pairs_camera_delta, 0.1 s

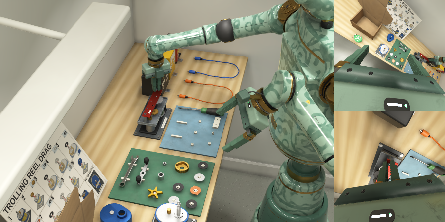R -44 -99 2150, 1 79 62, 92 -25 31, 8. L 153 47 1338, -66 51 55, -8 -78 62, 110. Base. Camera 1396, -1 -78 -63

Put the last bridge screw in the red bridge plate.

R: position x=+1 y=+0 z=+2 rotation rx=+0.3 ry=+20.9 rz=+16.2 grip=-8 | L: position x=+0 y=+0 z=+0 | base forward=+0 left=+0 turn_left=+0.0
